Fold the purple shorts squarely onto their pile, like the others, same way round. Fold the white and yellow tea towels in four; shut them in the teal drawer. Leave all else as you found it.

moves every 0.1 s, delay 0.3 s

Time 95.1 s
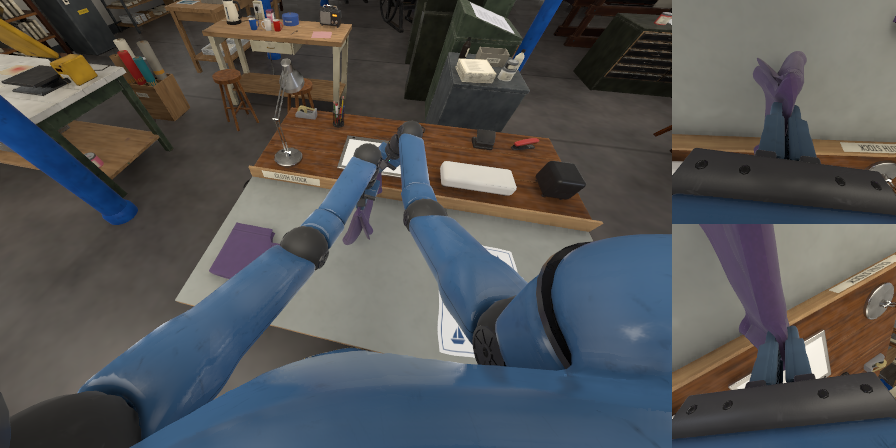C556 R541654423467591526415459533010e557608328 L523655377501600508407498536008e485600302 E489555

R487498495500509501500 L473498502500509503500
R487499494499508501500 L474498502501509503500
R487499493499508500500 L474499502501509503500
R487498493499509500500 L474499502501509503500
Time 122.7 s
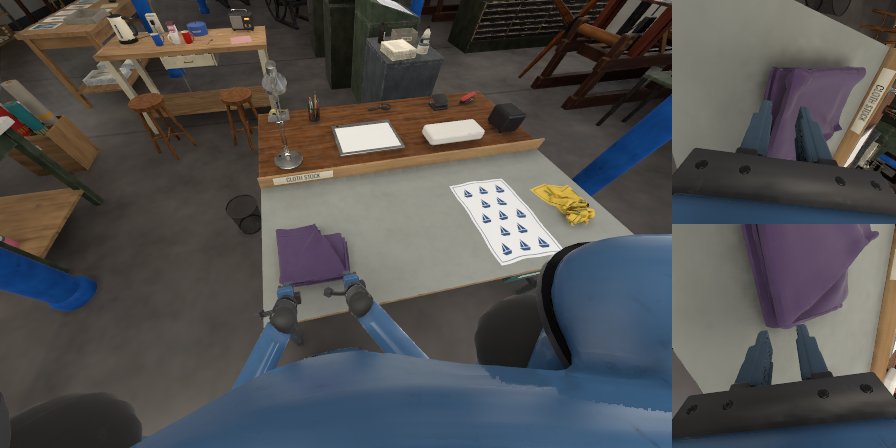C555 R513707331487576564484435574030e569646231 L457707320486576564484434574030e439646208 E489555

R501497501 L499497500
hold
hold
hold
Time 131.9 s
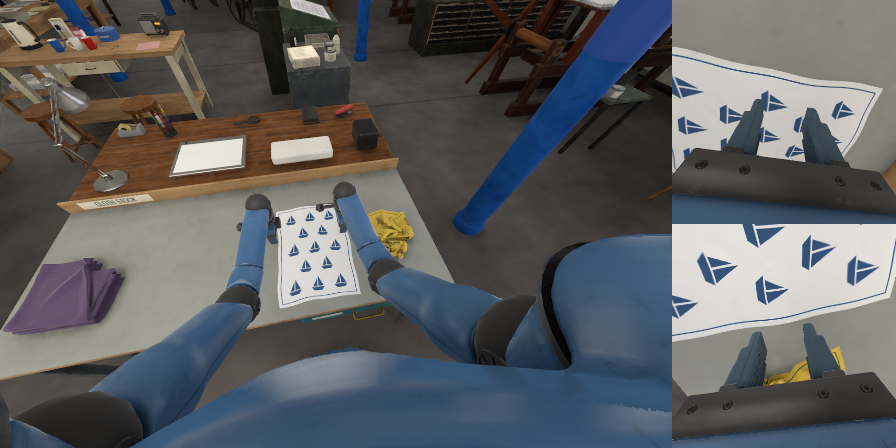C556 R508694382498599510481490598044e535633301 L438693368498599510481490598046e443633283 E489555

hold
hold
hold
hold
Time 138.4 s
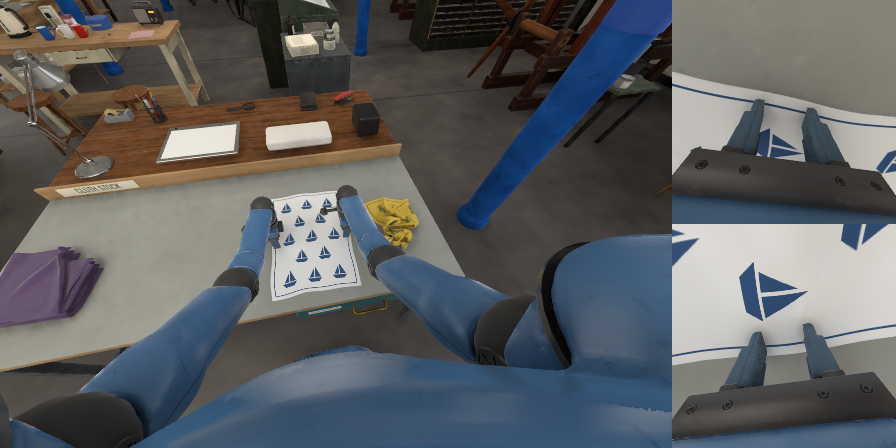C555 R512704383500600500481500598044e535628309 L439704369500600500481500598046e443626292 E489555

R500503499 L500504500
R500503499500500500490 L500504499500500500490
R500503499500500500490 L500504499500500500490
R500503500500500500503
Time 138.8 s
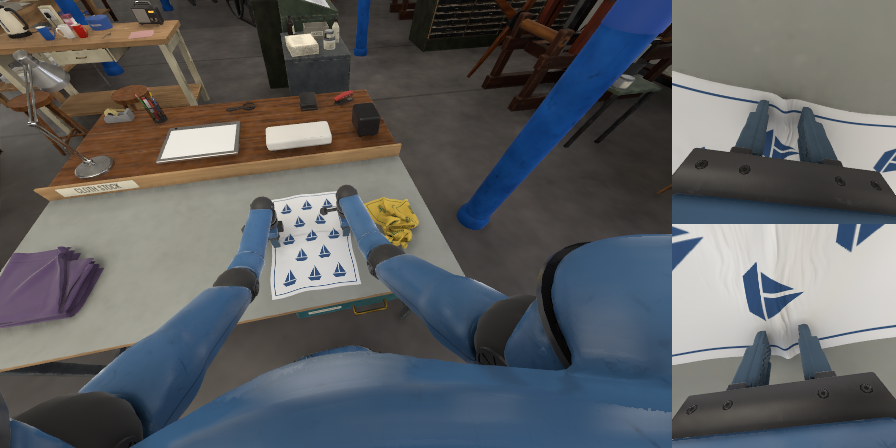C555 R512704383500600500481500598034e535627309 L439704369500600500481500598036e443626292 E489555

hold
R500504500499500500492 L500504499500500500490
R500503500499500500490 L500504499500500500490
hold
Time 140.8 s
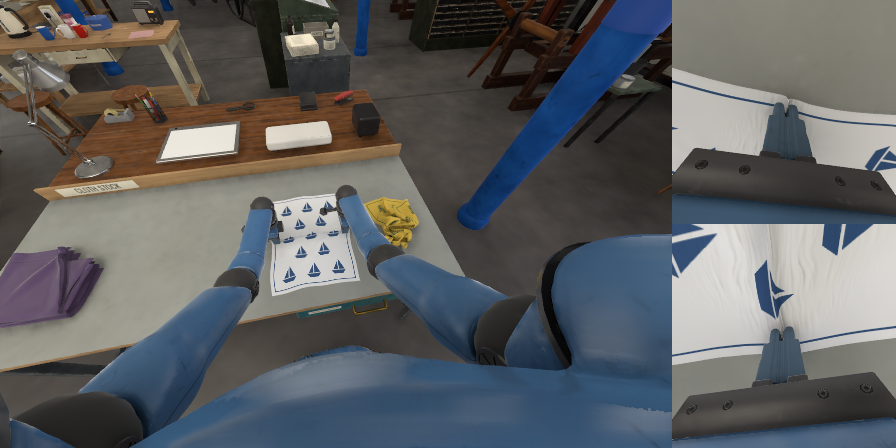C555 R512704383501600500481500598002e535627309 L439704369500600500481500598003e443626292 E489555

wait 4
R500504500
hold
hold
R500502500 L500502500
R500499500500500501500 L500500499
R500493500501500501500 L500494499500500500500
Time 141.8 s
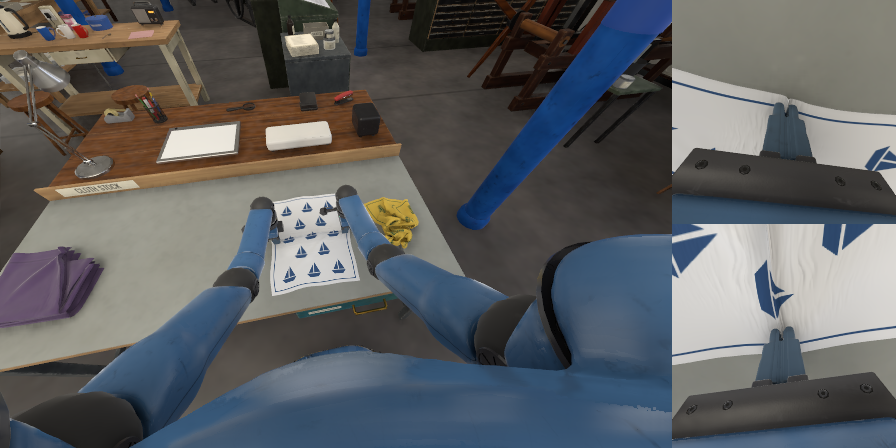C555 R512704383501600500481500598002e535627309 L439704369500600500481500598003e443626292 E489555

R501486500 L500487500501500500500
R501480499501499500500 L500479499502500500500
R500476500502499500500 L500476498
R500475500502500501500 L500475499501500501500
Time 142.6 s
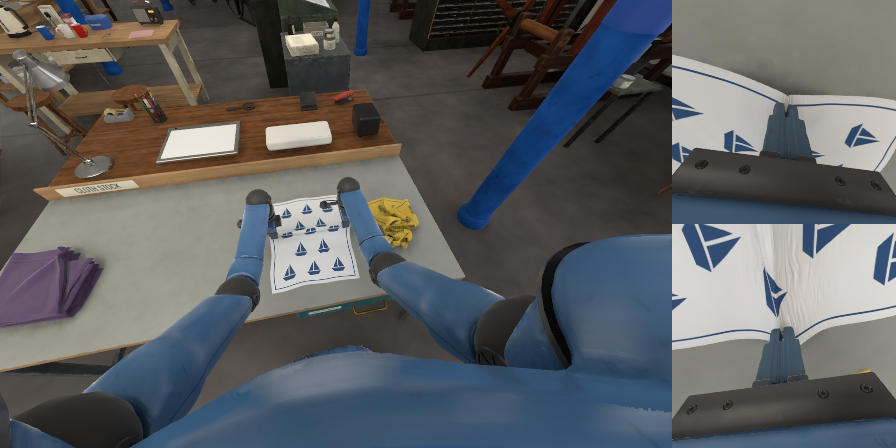C555 R512692383499600503480496598002e536631305 L439692369499600503481497598003e444630287 E489555

R500475500503500501500 L500475499503500501500
R500475499504500501500 L500474499504500501500
R501475499504500501500 L500475499504500501500
R501475500504500501500 L500475500504500501500
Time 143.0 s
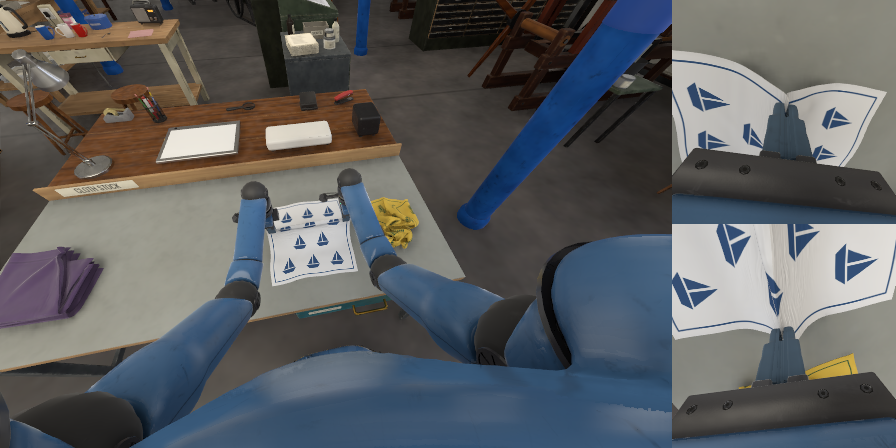C555 R512680383498600507480493598002e537632303 L439681368498600507481493598003e444631285 E489555

R500475500504500500500 L500475500503500501500
R500476500503500500500 L500476500503500500500
R500475501504500501500 L500475501504500500500
R500474501505500501500 L500474501505500501500
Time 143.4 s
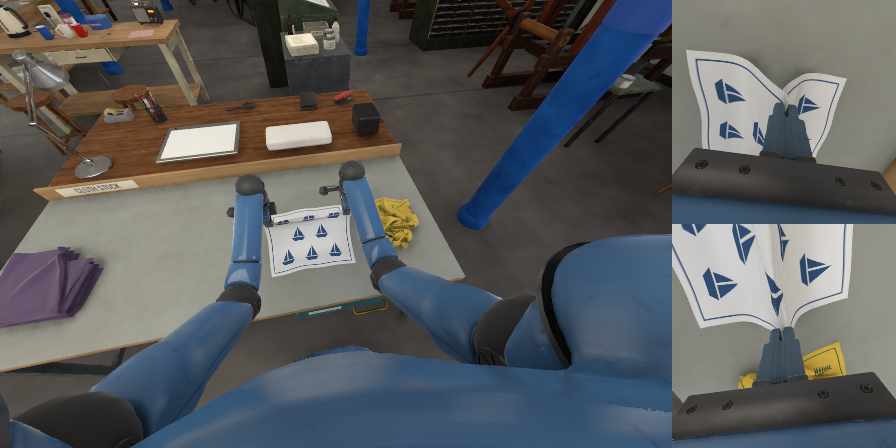C555 R512669383497599513480486597002e537633302 L439670368497599513481486597003e444633284 E489555

R500473501504500501500 L500472501505500501500
R500472502505500501500 L499472502505500501500
R500472503505500501500 L499473503505500501500
R499476504505500501500 L499476504504500501500
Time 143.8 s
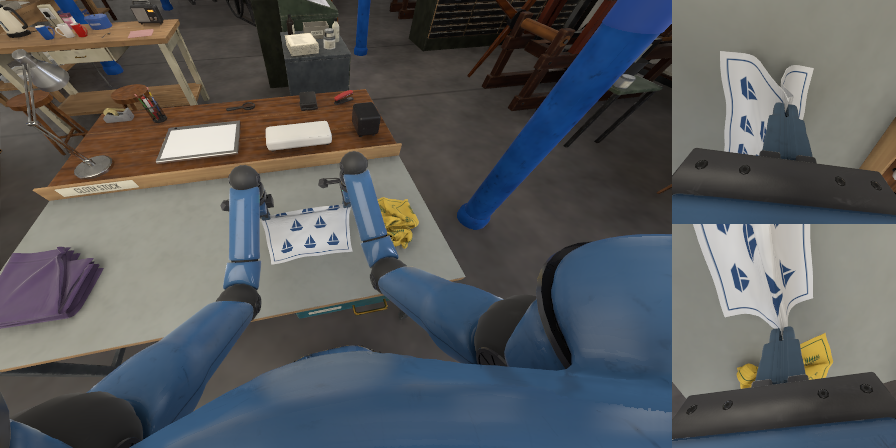C555 R512659383496598519480481596002e537633302 L439660368497598519481481596003e445632284 E489555

R499479506505500501500 L499479505504500501500
R498483510504500501500 L498483510505500501500
R497486516504500501500 L497485516505500501500
R496489523505500501500 L495489523504500501500
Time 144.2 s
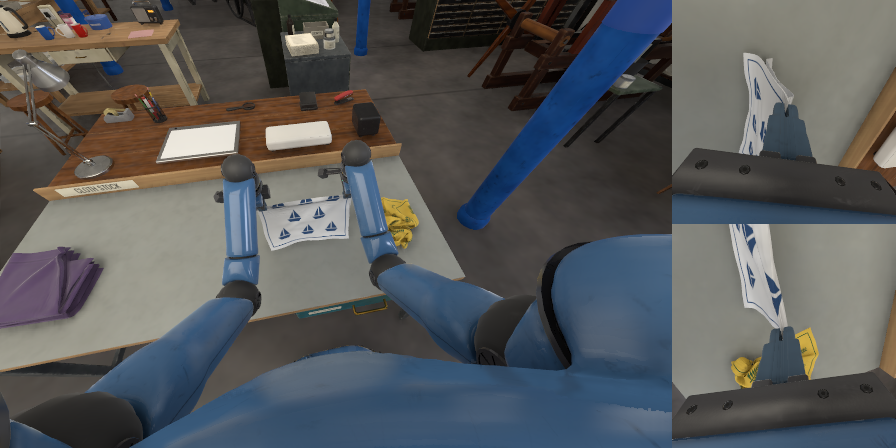C555 R512646385494596527481472594002e536632303 L439647370495596526481473594003e445631286 E489555

R495493527505500500500 L494492527504500501500
R495496527504500500500 L494496527504500501500
R495499525503500501500 L494499525504500501500
R495501524503500501500 L495501524504499501500
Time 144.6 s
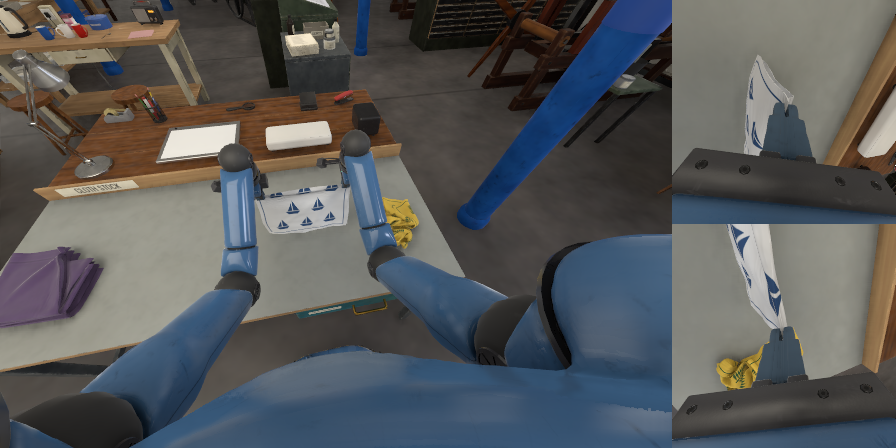C555 R510641393493594533481466592002e535628308 L437641379494594533482467593003e444628290 E489555

R495502523503500501500 L495502523503499501500
R496503519503500501500 L496503520502500501500
R497504515 L497504515502500500500
R498503510 L498504510502500500500
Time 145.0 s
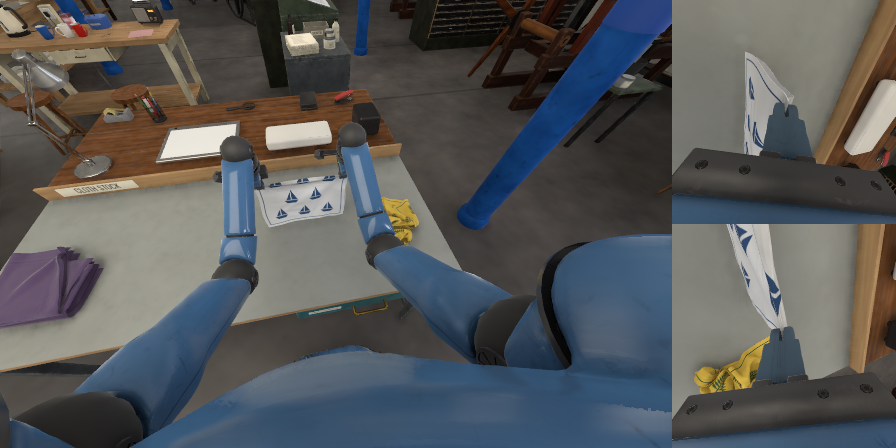C555 R508641404492592537481462591002e534623313 L435641390492592537481462591003e443622295 E489555

R499502506501500500500 L498502506
L499500502
hold
hold
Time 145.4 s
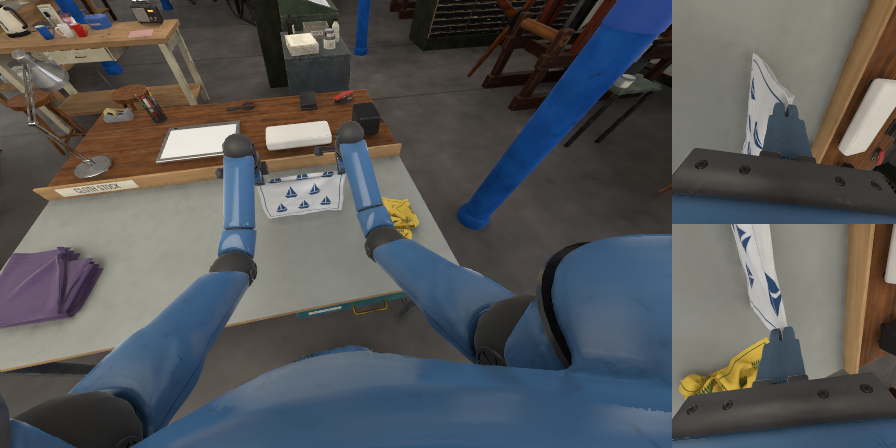C556 R507642410491592539482460590002e533619316 L434643396492592539482460590003e443619298 E489555

hold
hold
hold
hold
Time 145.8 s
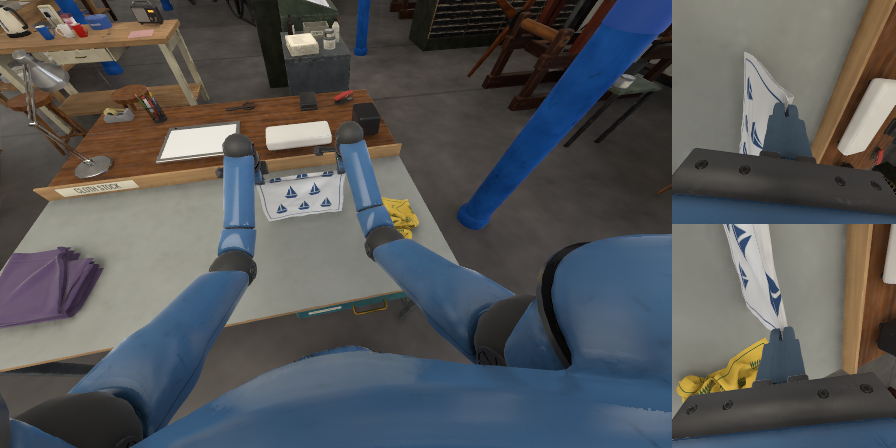C555 R507643411491591540482460590002e533619317 L433643396492591540482460590003e443619299 E489555

hold
hold
hold
hold
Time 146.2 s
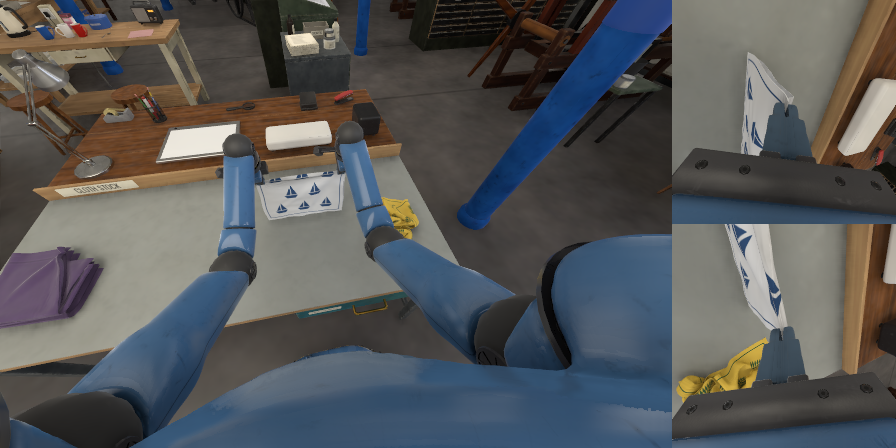C555 R507643411491591539482460590002e533619317 L433643396492591540482460590003e443619299 E489555

hold
hold
R500501498 L500500498
R500502496 L501502496
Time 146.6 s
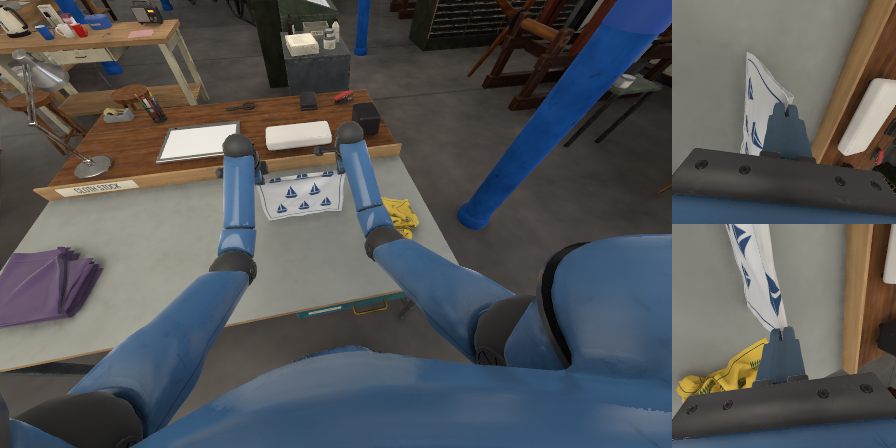C555 R507643411491591539482460590002e533619317 L433643396492591540482460590003e443619299 E489555

R501504493500501499500 L502504493
R502506490 L502506490499500500500
R503508485 L503508485
R503509482 L504508482
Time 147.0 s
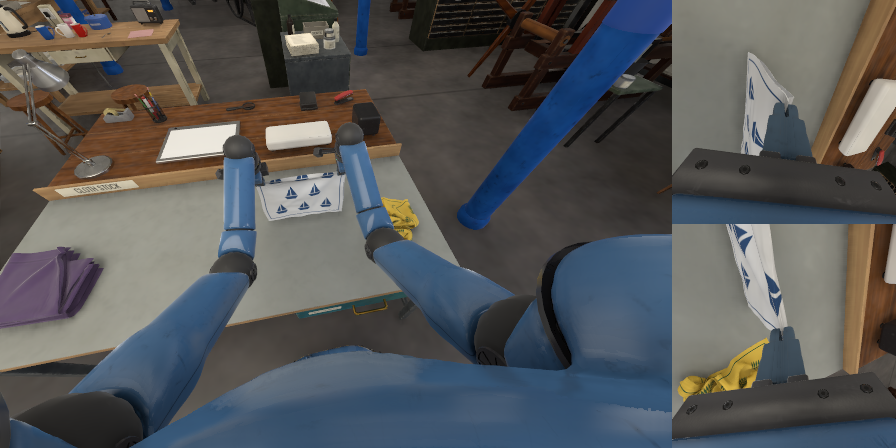C555 R507643410491591539482460590002e533620316 L434644395492591540482460590003e443619298 E489555

R504508480 L504508480
R504507480 L504506480
R504507480 L505506480501500501500
R504507480501500500500 L504507480
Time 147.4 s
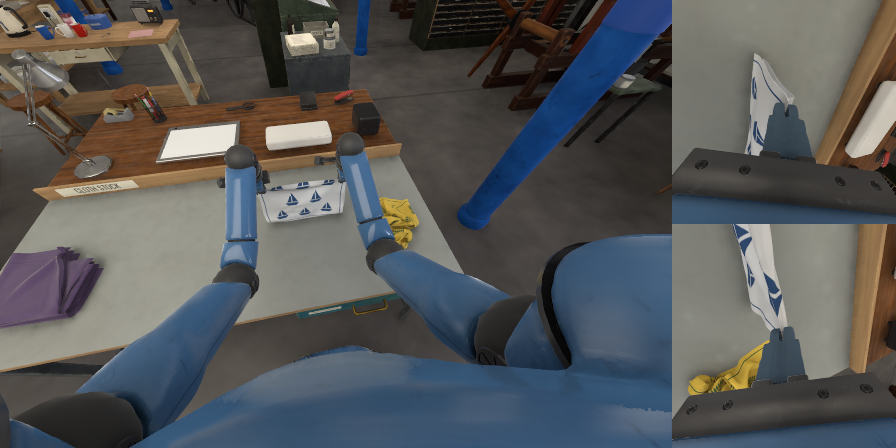C556 R508647403492592540482460590002e534625311 L435647388492592539482460590003e444624293 E489555

R504507480502500500500 L504508480501501500500
R504508481502500500500 L504508481502500500500
R504509481502500501500 L504509481502500500500
R503509481502500501500 L503509481502500501500
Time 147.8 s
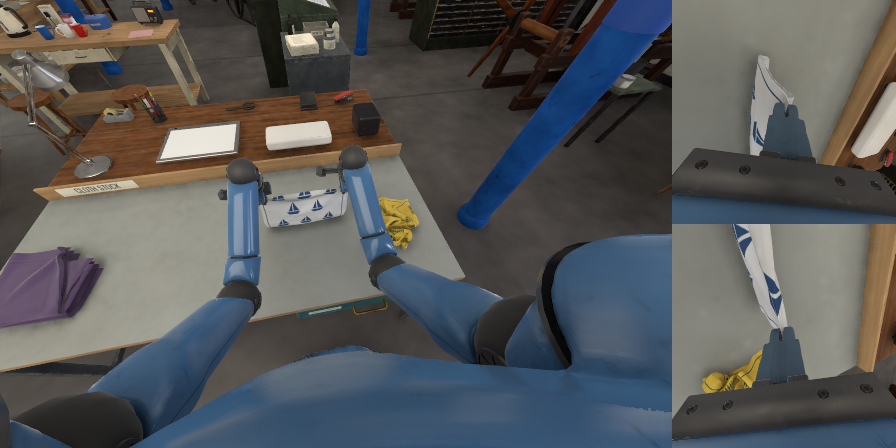C555 R509650395492591540482459589002e536632303 L437650381491591540482459590003e445631286 E489555

R503509482502500500500 L503509482502500501500
R504510482502500500500 L504510482502500500500
R504511483502500501500 L504511482502500500500
R503511483502500501500 L503511483502500501500
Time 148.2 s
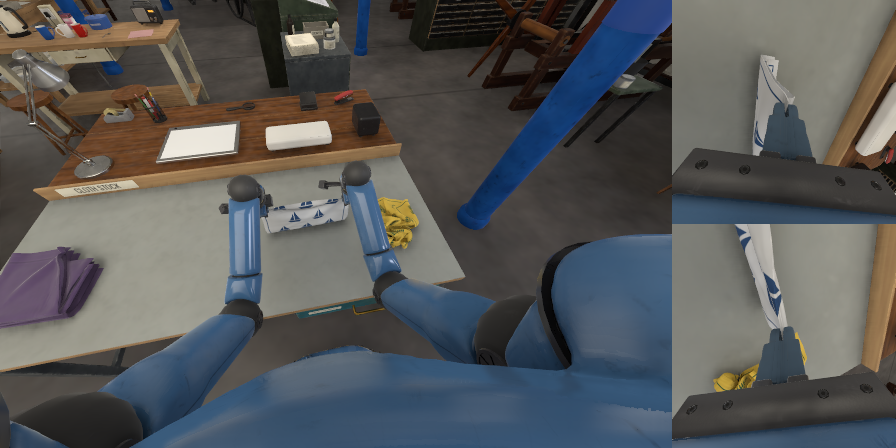C555 R511654386491590543482456588002e539638294 L438654371491590543483456588003e446637276 E489555

R503511483502500500500 L503511483503500501500
R503512484503500500500 L504512483503500500500
R503513484503500501500 L503513484503500500500
R503513484503500501500 L503513484
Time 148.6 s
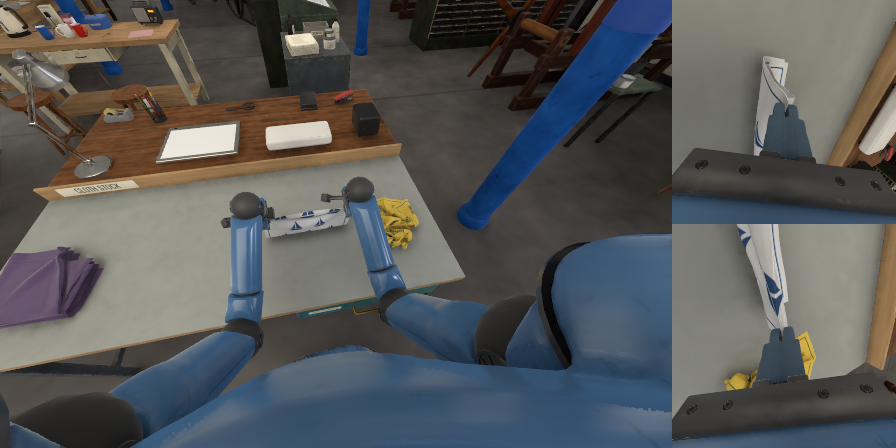C555 R513659379491588546483453587002e541643284 L440659365490589545483454587003e446642266 E489555

R503512484503500500500 L503513484502500501500
R504513484503500500500 L503513484503500501500
R503514484 L503514484503500500500
R503514484502500501500 L503514484503500500500
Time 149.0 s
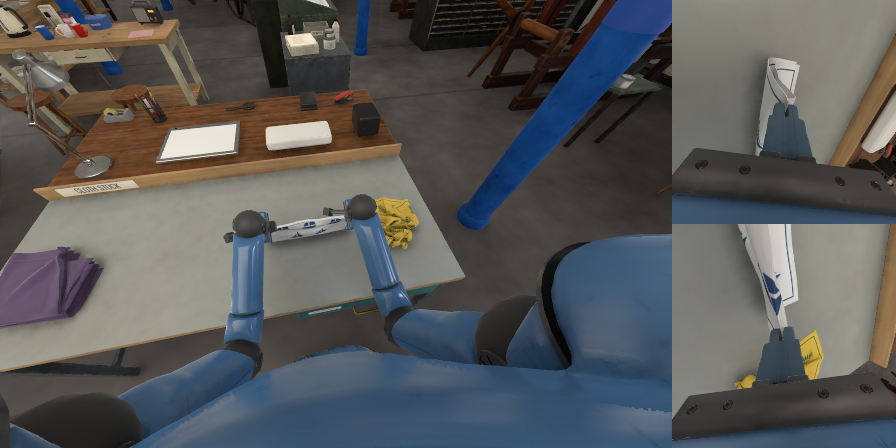C555 R514665371490586550483449584002e545646274 L442665356490587549483450585003e447646256 E489555

R503513485503500501500 L503514484503500501500
R503513485503500501500 L503514484503500501500
R503513485503500500500 L503514485
R503514485503500500500 L503513485503500500500
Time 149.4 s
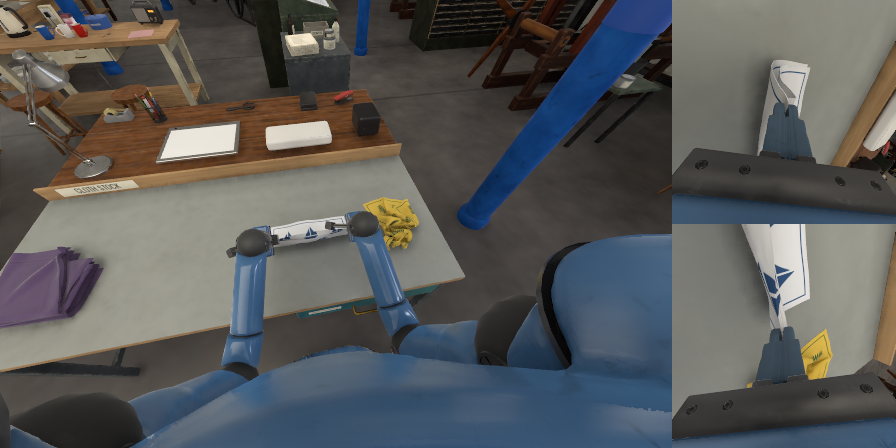C555 R516671364489584553484446583002e548649264 L443671349489584553484446582003e447649244 E489555

R503514485503500501500 L503513485503500501500
R503514485503500501500 L503514485503500501500
R503514485503500501500 L503515485503500500500
R503514485503500500500 L503514484503500500500
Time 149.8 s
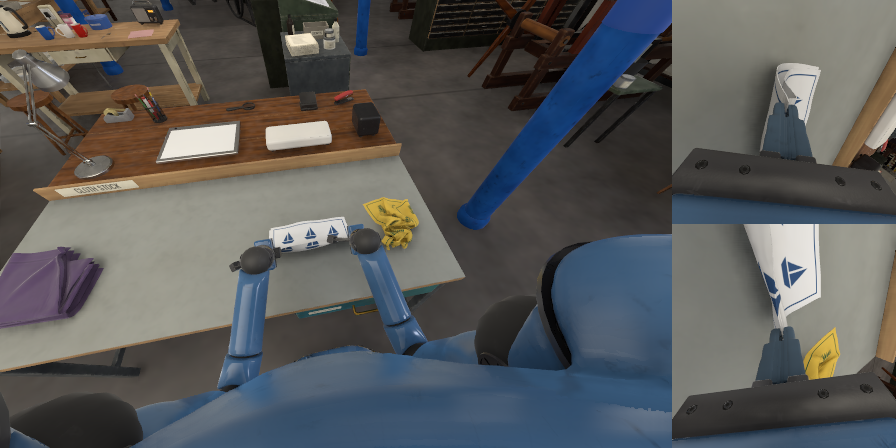C555 R517678357489582557484442580002e552650253 L444678342489582557484442580003e447650233 E489555

R503514485503500500500 L503514485503500501500
R503514485503500501500 L503514485503500501500
R503514485503500501500 L503514485503500501500
R503514485503500501500 L503514485503500501500
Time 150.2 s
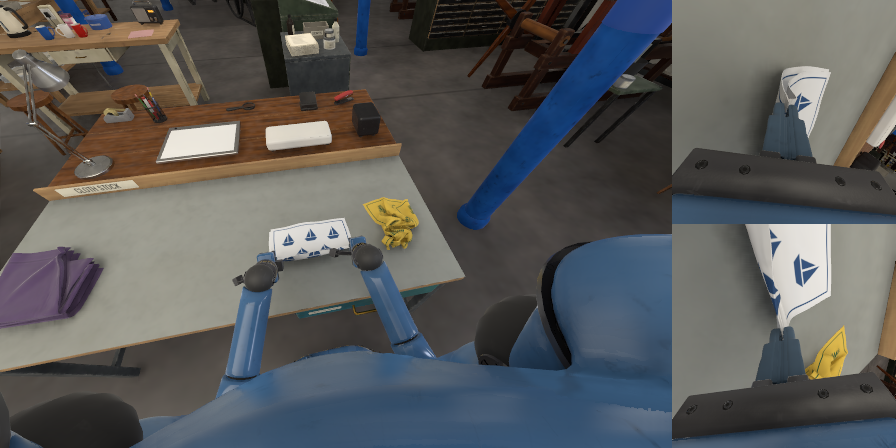C555 R518684351488579560484439577002e556649244 L445684336488579560484439577003e446649223 E489555

R503514485503500501500 L503514485503500500500
R503514485504500500500 L503514485503500500500
R503514485504500500500 L503514485504500501500
R504514485503500501500 L503514485504500501500
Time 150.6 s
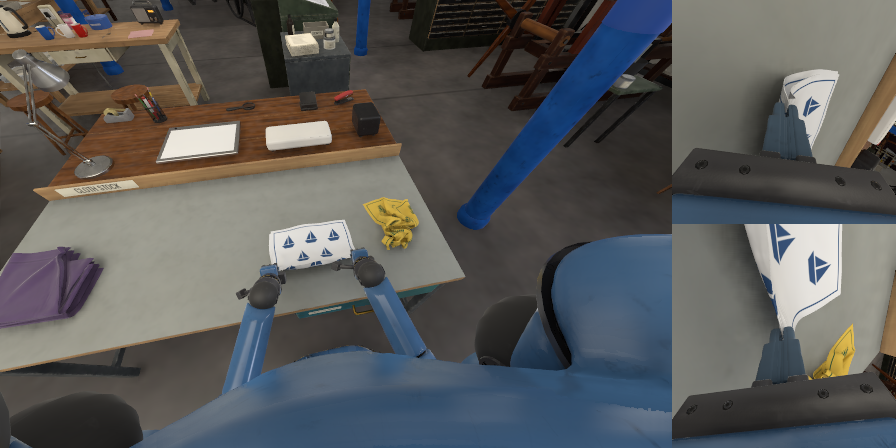C555 R519690344487576564485435575002e560648235 L447690329487576564485435575003e445648214 E489555

R504513484503500501500 L503513484503500500500
R503512484 L503511484502501500500
R503509486502500500500 L503509486
R502507489 L502507489501500501500
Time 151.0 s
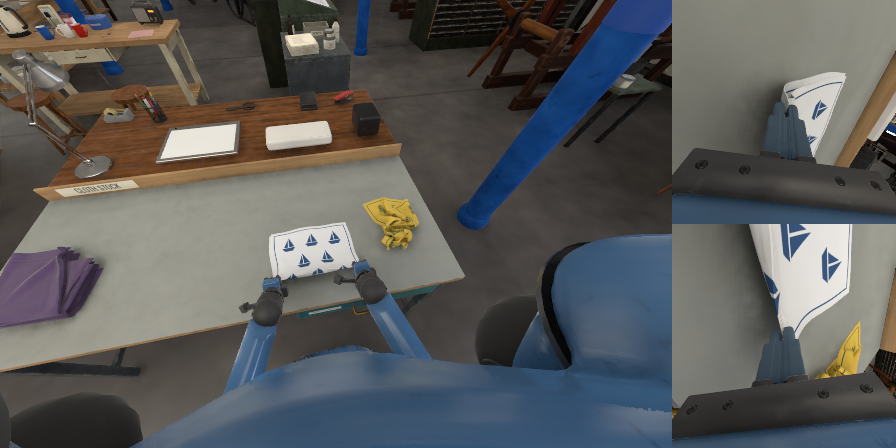C555 R521697337487572568486431571002e565646228 L448697322486572568486431571003e443646205 E489555

R501505492 L501505492
R501503495 L501503496501500500500
hold
R500500500 L500500499
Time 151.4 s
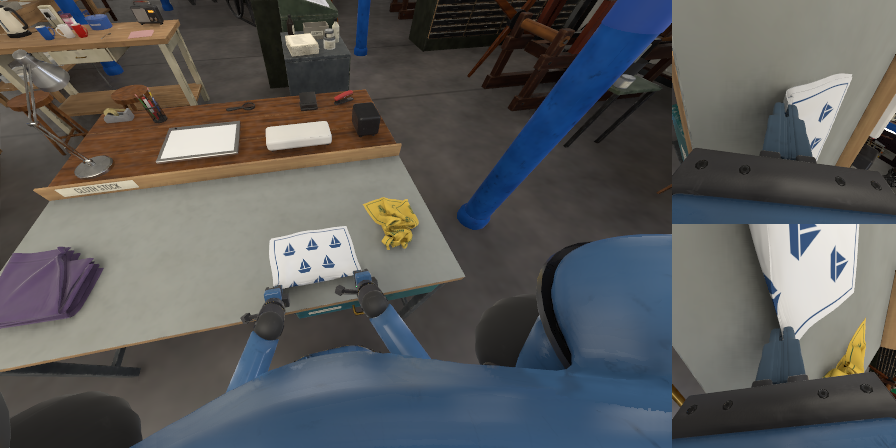C555 R522700332486571569486429569002e569643223 L449700317486571569487430570003e440644200 E489555

hold
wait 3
R500499500501500500510 L500500500500500500510
R500499500501500500505 L500499500500499500505
R501499500500500500509 L500499501500499500509
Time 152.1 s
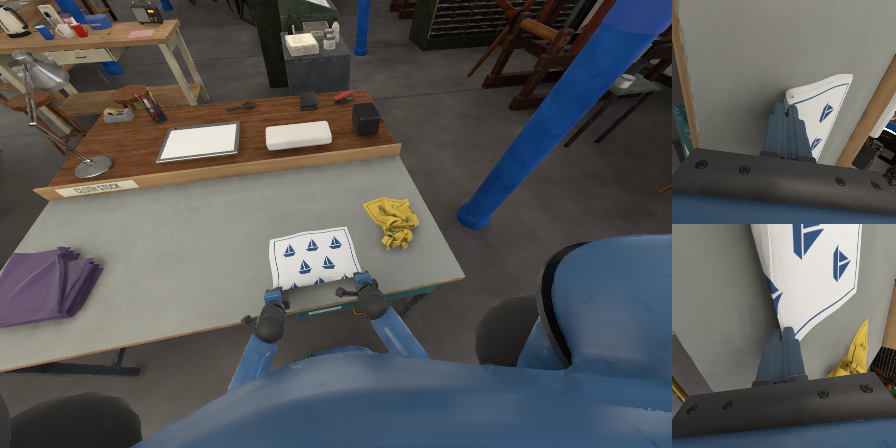C555 R522701331487571569486429569002e570643223 L449701316486571569487429569003e439644199 E489555

R501498500 L500499501
R500498500500500501512 L500499500500500500512
R500498500 L501498500
R500498499500500500514
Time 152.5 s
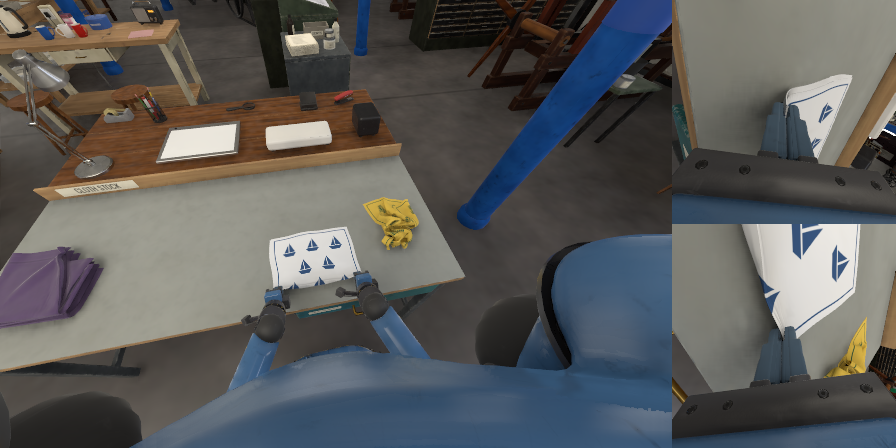C555 R522701331487570570486429569005e570643222 L449701316486571569486429569005e439644199 E489555

L500498500
R500499500500500500515 L500498499500500500503
R501498499 L500499498
R501498498 L500500498
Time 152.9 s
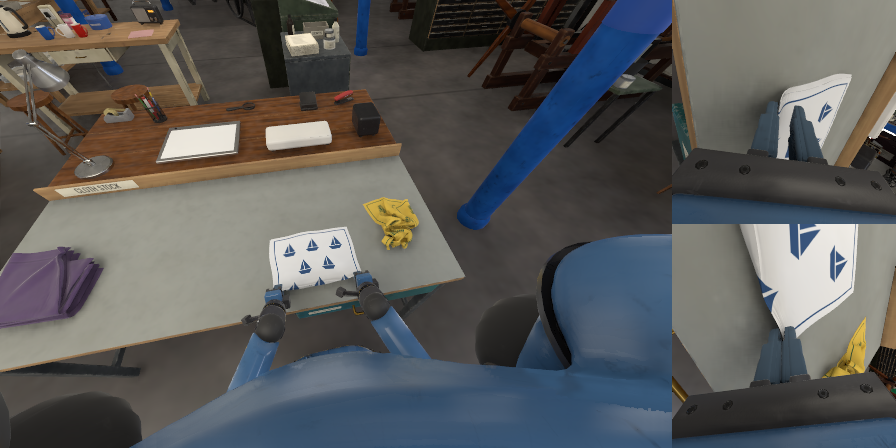C555 R522700331486570570486429569005e570643222 L450700316486571569486429569017e439644199 E489555

R501499495 L501499495499500499500
R501500492499500500500 L502499492
R502500490 L502499491499500500500
R502499490499500500500 L502499490
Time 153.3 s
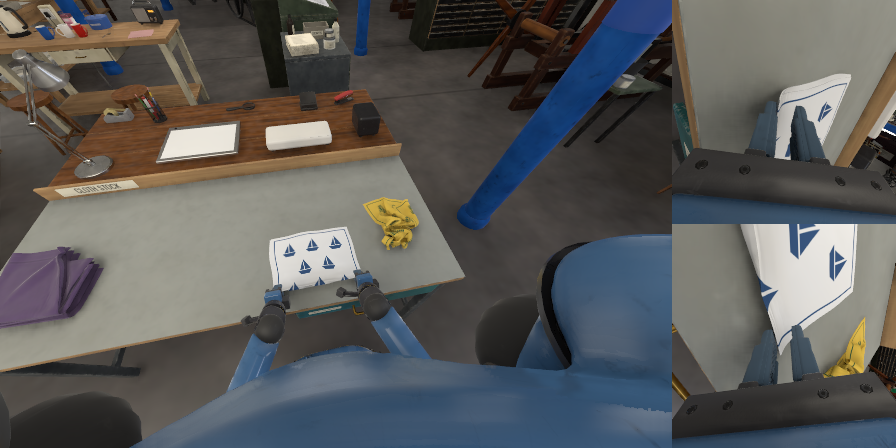C555 R523699330486570570486429569020e570643221 L450700315486571569486429569020e439643199 E489555

R502499490 L502499490499500500500
R502499490499500499500 L502499490
R502498491498500499500 L502498491498500500500
R502497491498500500500 L502497491498500499500
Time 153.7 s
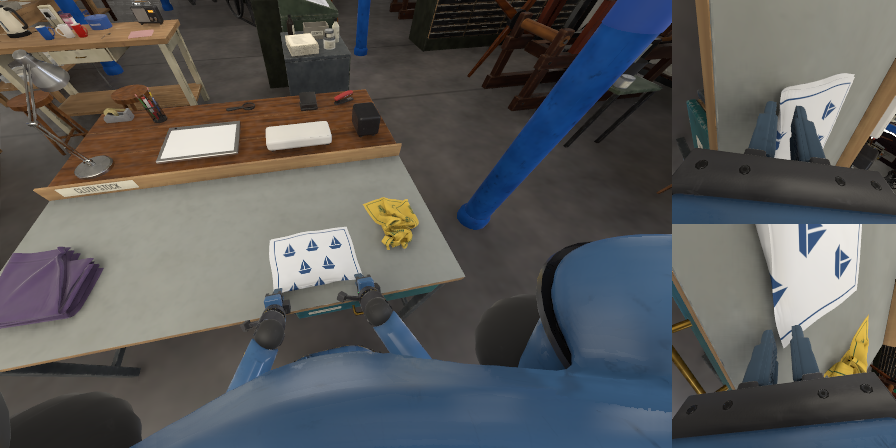C555 R523699326486571569486430570020e573641219 L451699312486572568485430570020e437642196 E489555

R501497493498500500500 L501497493498500499500
R501496495497500499503 L501496496498500500503
R500494497497500499500 L501494498497500500500
R500493499497500500506 L501493498497500499506
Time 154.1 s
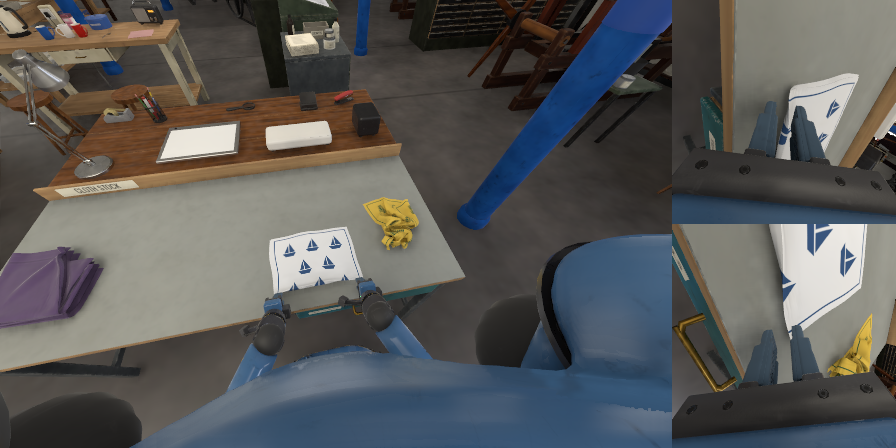C555 R524698321487573567486432572020e576640217 L451699307487574566485433572020e435641194 E489555

R500491499497500500500 L500491499497500499500
R500488499497500499508 L500489499496500499508
R500487499497500499500 L500487499497500499500
R501487500497500499500 L500486499497500500500
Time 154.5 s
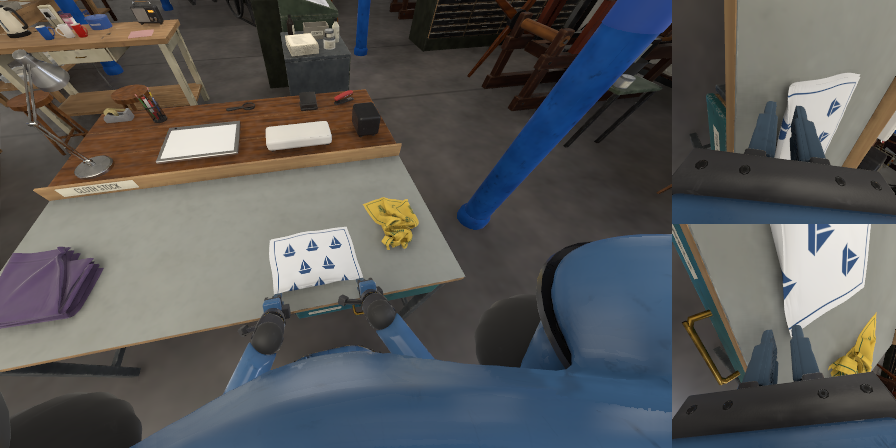C555 R524696320487576563486435575022e576639217 L452696306487577563485436575024e435641193 E489555

R501488500497500500500 L500487499497500500500
R500489499498500500500 L500490500498500499500
R500492499 L500493500
R500496500499500499503 L500495500499500500503
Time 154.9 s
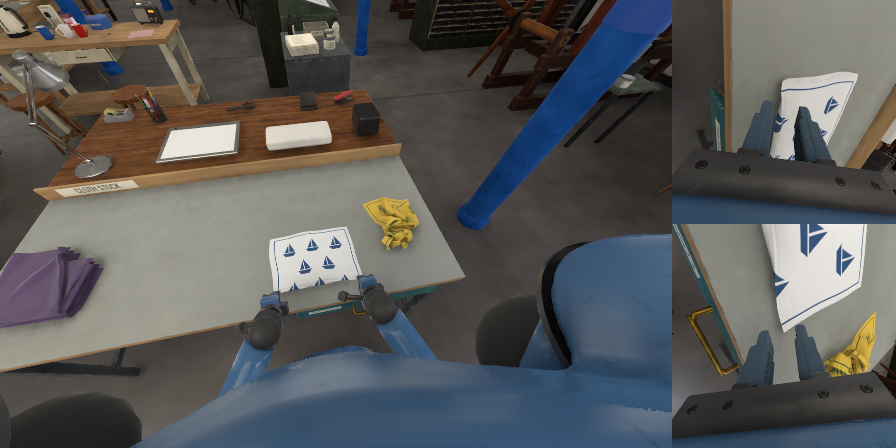C555 R525690320488579560485439578028e575640217 L452690305488580559484440578028e436641194 E489555

hold
hold
hold
R500499500
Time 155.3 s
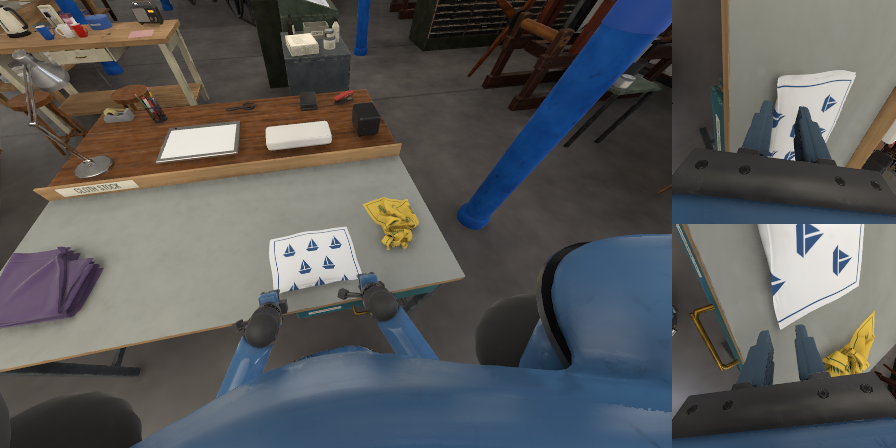C555 R525687320489581558484441579028e574640218 L452687305488581557484441579028e437642195 E489555

hold
hold
hold
R499500502500499500500 L500499502
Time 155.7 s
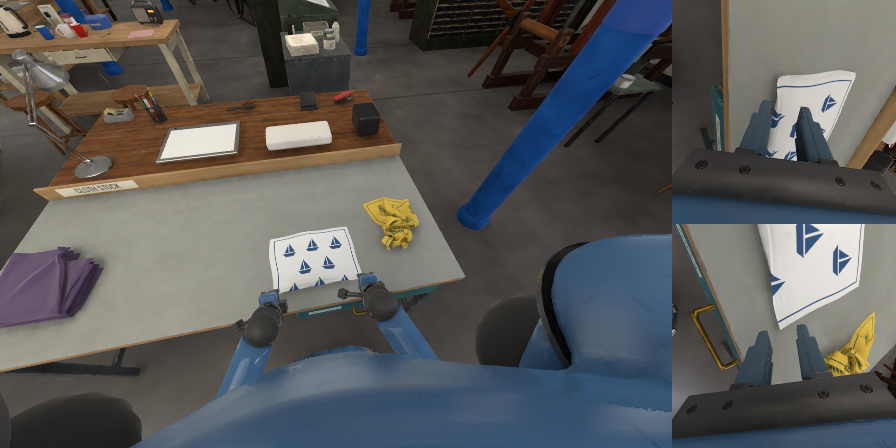C555 R525687320489581558484441579031e574640218 L452687305488581557484441579031e437642195 E489555

R497499504500497499500 L499499504499500500500
R495497508499495498500 L499498508498499499500
R493496511499492497500 L499496511498499499500
R491496515498489496500 L498495515497498499500
R489494518498487495500 L497495519496498499500
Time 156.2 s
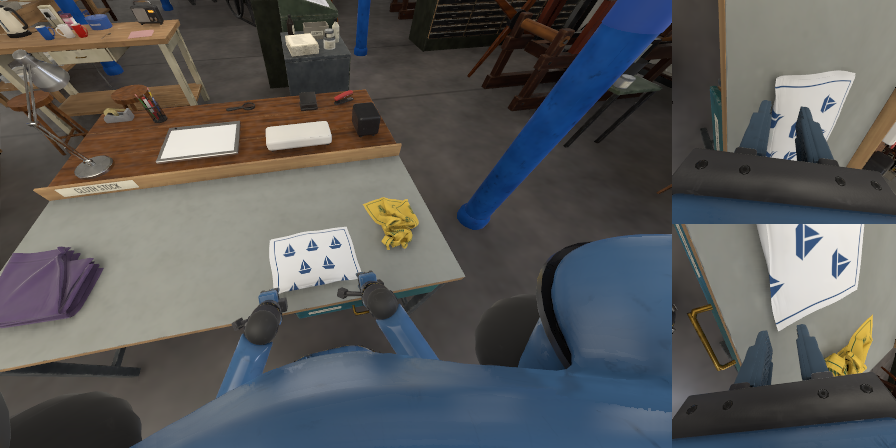C555 R524687321488581558481441579031e573641219 L451687307488582557483442580031e437642196 E489555

R488493520498486494500 L497494520495498499500
R488494519498485494500 L497494520495498499500
R488494519498485495500 L498494520496498498500
R488494519498486495500 L498494520496498498500
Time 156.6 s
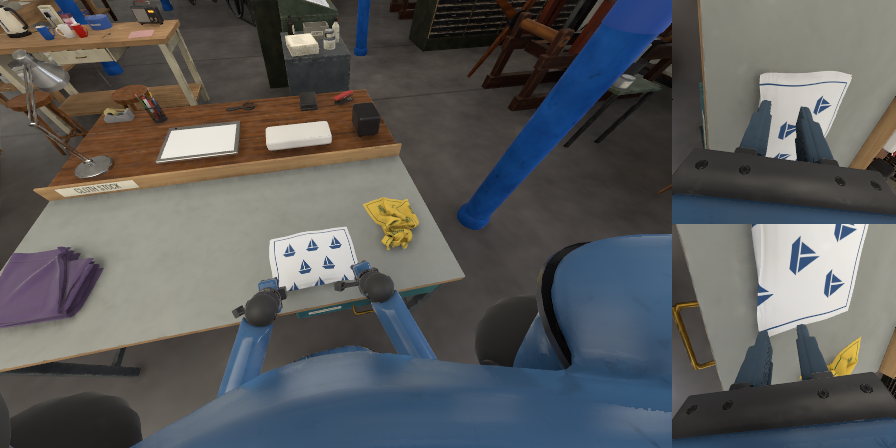C555 R520685327484583554466444576031e567644225 L451685313488584553481446582031e441645204 E489555

R488494519498486494500 L497493520496498499500
R489494519498486494500 L497493520496498499500
R489494519498486494500 L498494519496498499500
R488493519498486494500 L498494519496498498500
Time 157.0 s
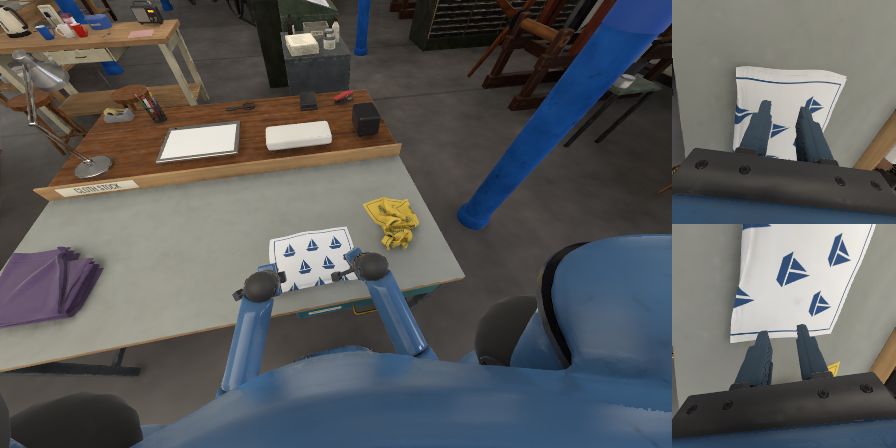C555 R514682337480586546443451566031e560648237 L449682323489588546476453585031e445649217 E489555

R488493518498486495500 L497494520496498498500
R489494518498486495503 L497494520495498499503
R489494518498486494500 L498493519495498499500
R489493519498486494500 L498493519496498499500
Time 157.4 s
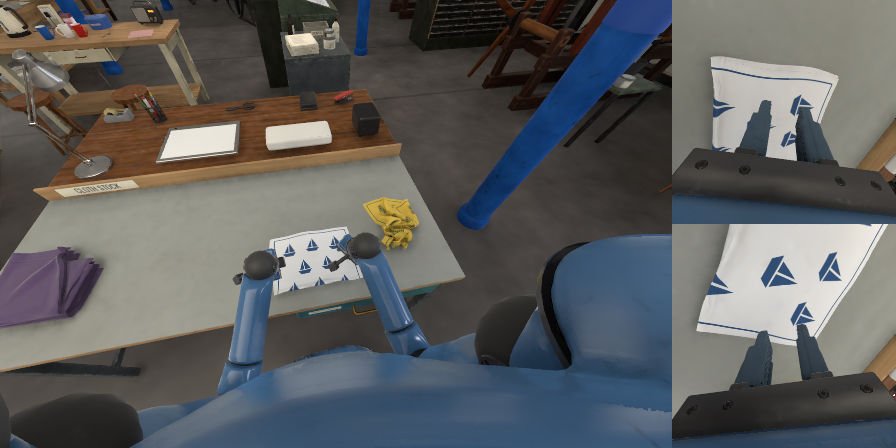C555 R509679345479590539426459553031e553650250 L448679331490591540473459587031e447650230 E489555

R489493519498485495500 L497494520496498499500
R489494518498486495500 L497494520496498498500
R489494519498486494500 L498493520496498498500
R489493519498486494500 L498493519496498499500
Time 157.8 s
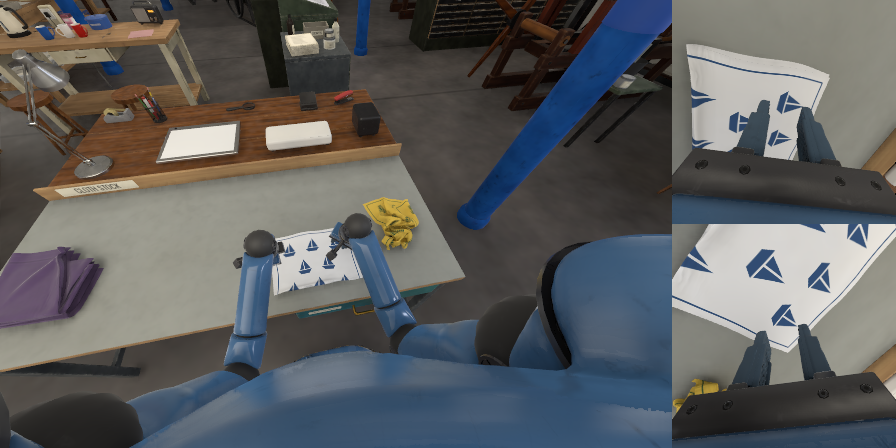C555 R504677353479593531413468536034e547649264 L447677340490594533469465589034e448649244 E489555

R489493519498486494500 L498493519496498499500
R490494518499486495500 L498493520496498498500
R490494518499486495500 L497493520496498498500
R490493519498486494500 L497493519496498499500
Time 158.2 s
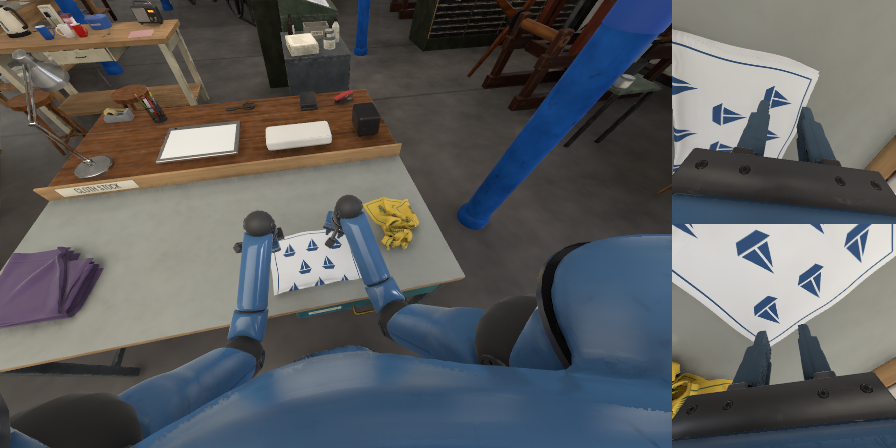C555 R499674362481595524404477517034e541645277 L446674349491596527466472590034e448646257 E489555

R489493519498486494500 L498494519496498499500
R489493519498485494500 L498493520496498499500
R490493519498485495500 L497493520496498499500
R490493519498486495500 L498493519496498498500
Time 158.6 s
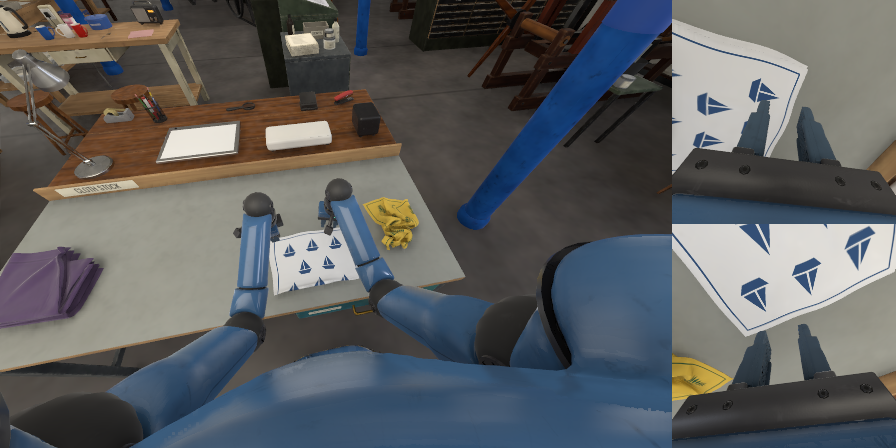C555 R494671371485597517401485495034e536640289 L445671358493598520462479590034e448641269 E489555

R490493519499486494500 L498493519496498498500
R490493519499486494500 L498493519496498499500
R492494516499489496500 L498494516497498499500
R494495512499491497500 L498496512498498499500
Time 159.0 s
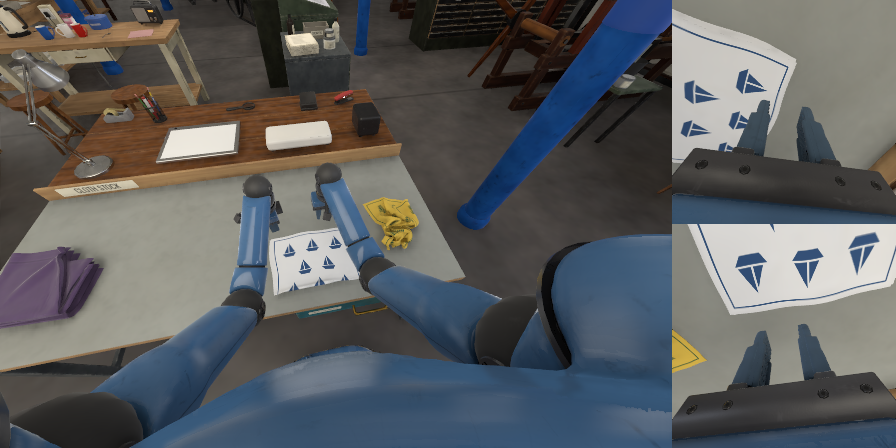C555 R490668379490599511404493474034e530631301 L444668367495599513459486590034e447634281 E489555

R496497507499494497500 L499497508
R498498504500497498500 L500497504499500500500
R499499502 L500498501
L500499500
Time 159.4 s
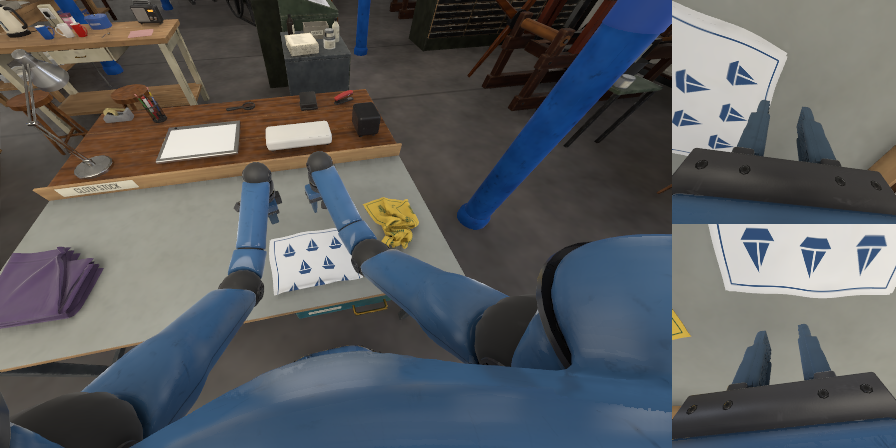C556 R486666385495600508409499458034e525623309 L443667373496600509456491589034e446627290 E489555

hold
hold
B501498498
B505489493
B511477485
